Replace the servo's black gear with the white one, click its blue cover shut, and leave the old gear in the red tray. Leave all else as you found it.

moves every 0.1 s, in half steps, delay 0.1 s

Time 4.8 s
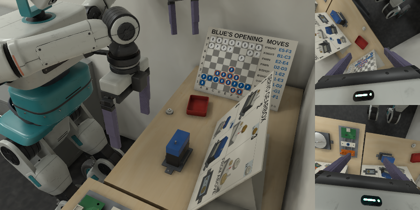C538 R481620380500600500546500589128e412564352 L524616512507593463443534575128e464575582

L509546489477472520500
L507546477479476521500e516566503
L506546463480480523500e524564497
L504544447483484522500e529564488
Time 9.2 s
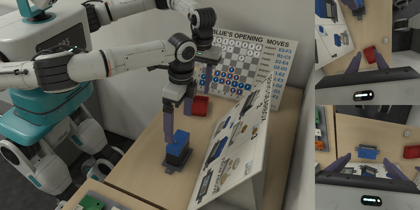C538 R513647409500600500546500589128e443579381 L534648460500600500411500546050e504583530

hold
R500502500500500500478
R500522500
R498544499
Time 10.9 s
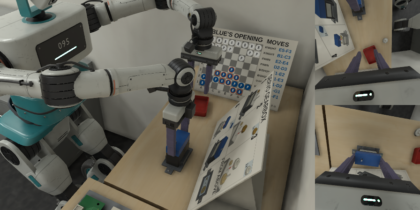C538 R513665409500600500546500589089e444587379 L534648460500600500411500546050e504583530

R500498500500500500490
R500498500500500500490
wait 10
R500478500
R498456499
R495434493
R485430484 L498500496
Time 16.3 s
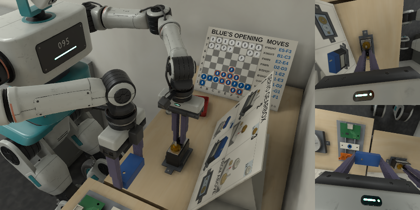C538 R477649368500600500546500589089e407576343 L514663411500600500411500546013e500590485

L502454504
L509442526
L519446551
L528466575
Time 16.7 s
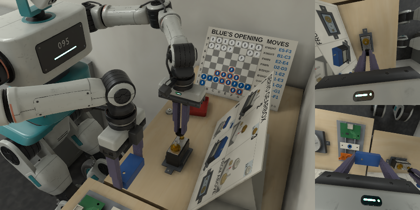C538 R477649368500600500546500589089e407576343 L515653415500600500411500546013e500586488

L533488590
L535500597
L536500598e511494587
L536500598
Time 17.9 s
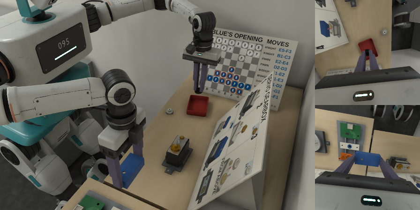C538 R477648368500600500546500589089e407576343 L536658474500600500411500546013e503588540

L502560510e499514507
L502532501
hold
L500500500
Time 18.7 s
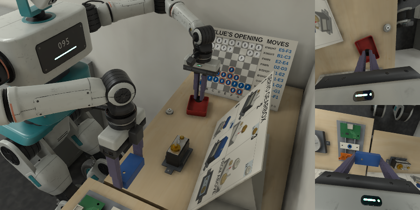C538 R477648368500600500546500589089e407576343 L537669477500600500411500546013e502592542

L497542497
L497532500500500500517
L499516502
L500504500
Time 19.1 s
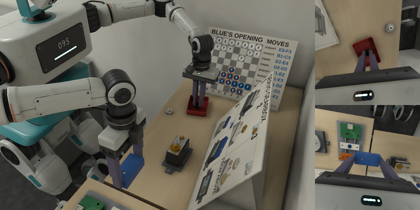C538 R477648368500600500546500589089e407576343 L537677476500600500411499546013e503595542

hold
hold
L500500500
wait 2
L491472498
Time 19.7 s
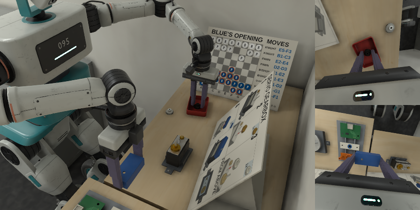C538 R477648368500600500546500589089e407576343 L537677476500600500411500546030e503595542

L478446494500500500514
L450444488500498500500
L419460483500496500500
L404480479500496500500
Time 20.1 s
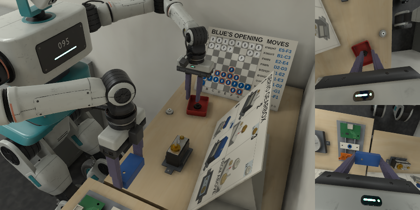C538 R477648368500600500546500589089e407576343 L529668474500600500411500545030e502592544

L402498478500496500500
L421516481502496501500e502496494
L444524485e505500488
L471518493e502500494
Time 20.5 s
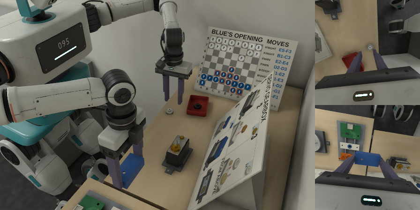C538 R477648368500600500546500589089e407576343 L510668470501600500409501542044e501591544

Le501502496
L498500499
hold
L500504500499500502490
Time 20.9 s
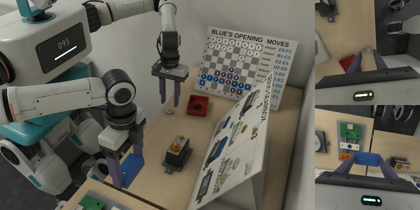C538 R477648368500600500546500589089e407576343 L508669469500600500409500542044e502591543

L500518500
L500534500500500500500
L500540500
L498536499
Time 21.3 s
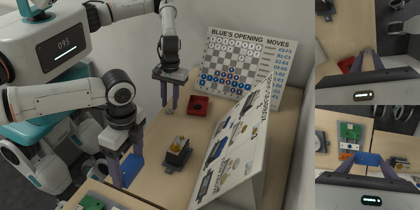C538 R477648368500600500546500589089e407576343 L508675469500600500409500543034e502593543

L499522502
L500506500
L500500500
L500500500500500500466
hold
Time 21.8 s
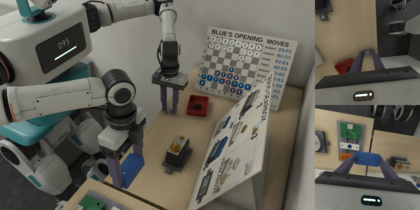C538 R477648368500600500546500589089e407576343 L508678469500600500409500542034e502595543

hold
hold
hold
hold
hold
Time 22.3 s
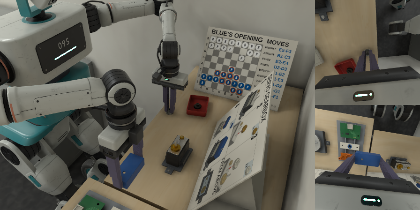C538 R477648368500600500546500589089e407576343 L508678469500600500409500542013e502595543

hold
L500468500
L500434500
L500410494
L500404484e499456486
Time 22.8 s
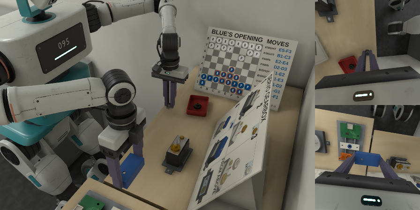C538 R477648368500600500546500589089e407576343 L508669469500600500409500542013e502592544

L504414456e507456458
L508434427500502500500e514464427
L509464407
L510486394500502500500
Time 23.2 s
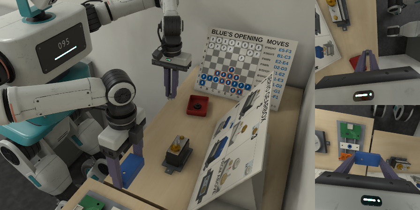C538 R477649368500600500546500589089e407576343 L509652458500600500410500543013e503584535

L510498392
L510502392498504499500
L513502391
L513502391497502497500
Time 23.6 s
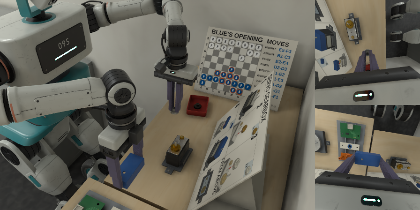C538 R477648368500600500546500589089e407576343 L511651434499600501411499545013e505583511

L512502399
L511506411498502499500
L507520440
L505532470
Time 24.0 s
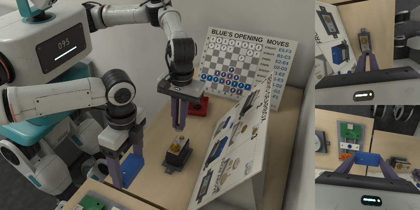C538 R477648368500600500546500589089e407576343 L513653412499600501411498546013e499586486

L504524490
hold
hold
hold
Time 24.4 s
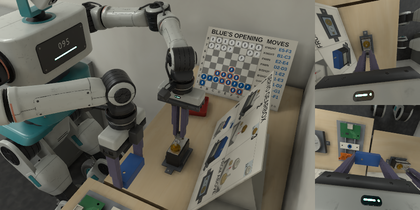C538 R477648368500600500546500589089e407576343 L513656411500600500411500546013e499587485

L502510501
L502518501
L502520501
L500520500
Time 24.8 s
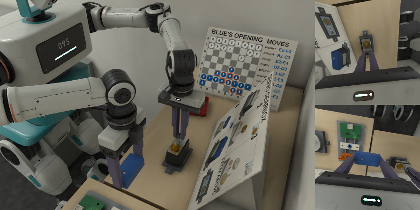C538 R477648368500600500546500589089e407576343 L514658411500600500411499546013e499588485

L500522500
L500524500
L500516500
hold
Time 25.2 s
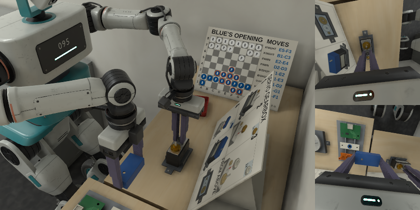C538 R477648368500600500546500589089e407576343 L514663411499600500411499546013e499591485

hold
L500502500500500500521
hold
hold
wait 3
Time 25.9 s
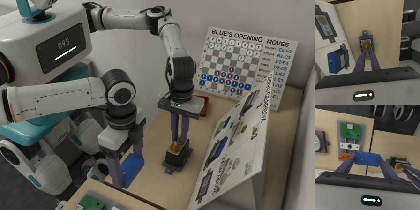C538 R477648368500600500546500589089e407576343 L514663411500600500411500546029e499591485

L502484501
L502454501
R509500511 L508438521500500500540
R525500530 L521444552500500500540
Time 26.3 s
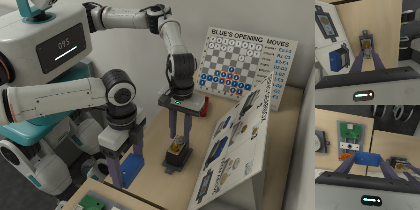C538 R477648368500600500546500589089e407576343 L514659411500600500411500546034e499589485

R543502551 L532462581500500500540e522470578
R555502564 L539480595500500500540
R563502571 L541490599500500500540
R564502572 L541494599502500501540
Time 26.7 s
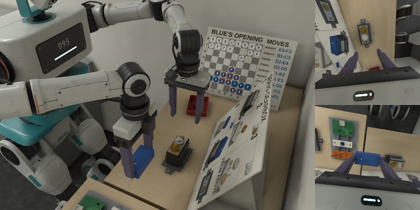C538 R486649378499600500546500589089e417576349 L520650427501600500411501546074e503583501

R563504574e562498560 L541494599502500501540
R564502572 L541496599502500501533
R564502572 L537496591
R563504571 L530496575
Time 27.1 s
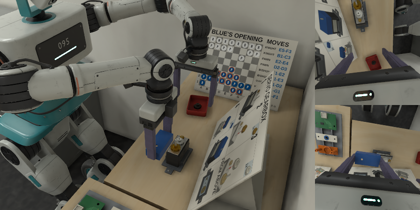C538 R502649396499600500546500589089e435577368 L530649452500600499411500546114e505583525

R555510562 L520496547
R541522547 L508498521
R524534527
R511544509
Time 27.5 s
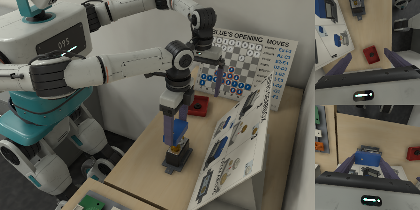C538 R511652408499600500546500589089e443581379 L534648460500600500411500546128e504584530

R503536503
hold
R500502500
hold
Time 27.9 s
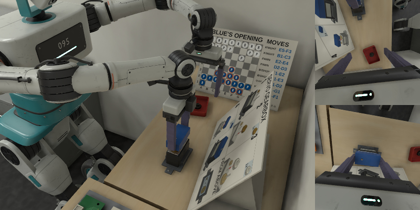C538 R513659409500600500546500589089e444584380 L534648460500600500411500546128e504584529

hold
R500508500
R498518499
R498522499
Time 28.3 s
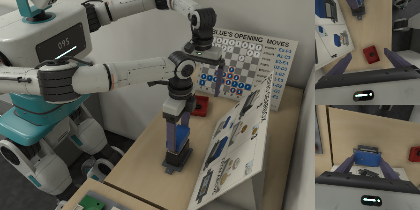C538 R513660409500600500546500589089e444585380 L533648460500600500411500546128e504584529

R501522498
R500522500
R500522500
R500524500
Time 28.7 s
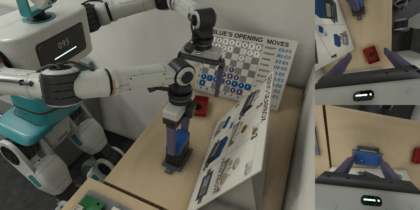C538 R513665409500600500546500589089e444587379 L533648460500600500411500546128e504584529

R500532500
R500534500
hold
R500524500
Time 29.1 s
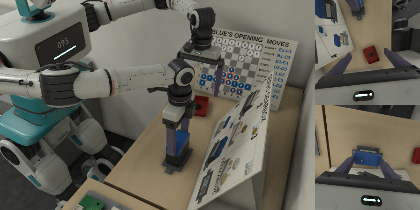C538 R513665409500600500546500589089e445588380 L533648460500600500411500546128e504584529

R500514500
R500504500
R500496500
R500494500
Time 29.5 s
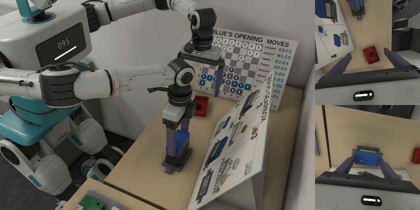C538 R513665409500600500546500589089e444588379 L533648460500600500411500546128e504584529

hold
hold
R500494500500500500517
hold
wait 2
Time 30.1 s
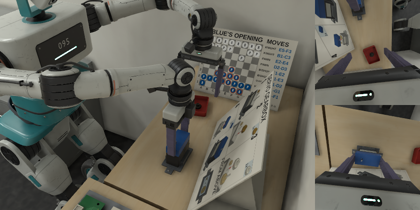C538 R513665409500600500546500589089e444587379 L534648460500600500411500546128e504584529

hold
hold
R500488500500500500522
R500460500
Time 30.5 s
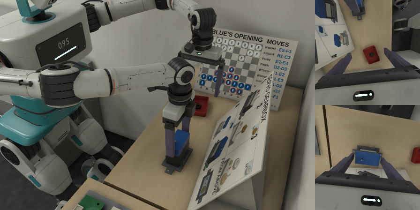C538 R513664409500600500546500589106e444587379 L533648460500600500411500546128e504584529

R490434505e490456499
R471422515
R462430520
R459448520
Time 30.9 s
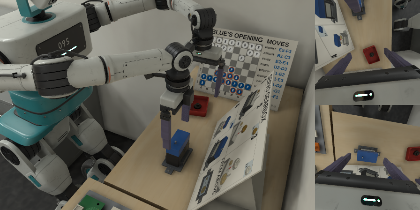C538 R510651410501600500546500589128e442579378 L533648460500600500411500546128e504584529

R470468516
R486486507
hold
hold
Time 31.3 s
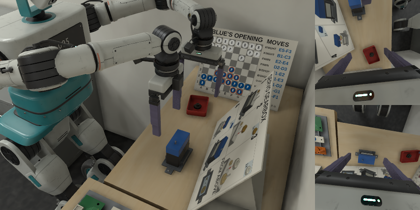C538 R504643414501600500546500589128e439573376 L533648460500600500411500546128e504584529

hold
hold
hold
hold
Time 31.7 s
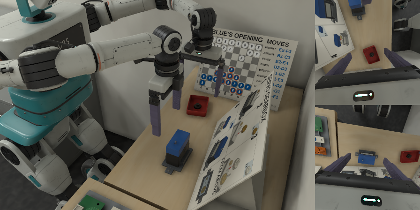C538 R504643413500600500546500589128e439573376 L533648460500600500411500546128e504584529

hold
hold
hold
hold
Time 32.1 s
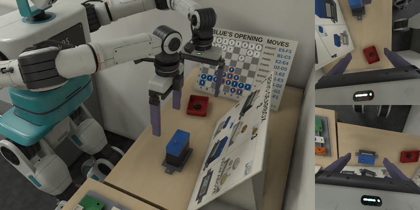C538 R504644413500600500546500589128e439573376 L533648460500600500411500546128e504584529

done
